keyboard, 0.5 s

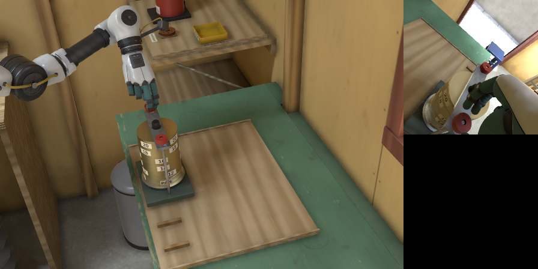R -199 779 1211, 0 100 0, 33 0 -94, 31, tips 10 24 123, 24 70 125, 6 71 125, -10 40 60, -22 40 55. Base. Camera 1820, -4 60 80, 100 7 0

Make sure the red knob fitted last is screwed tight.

> d48 r49 w13 q14 z16 thumb 3 -3 0 index -1 3 0 middle 0 3 0 ring 0 0 4 little 0 -1 3
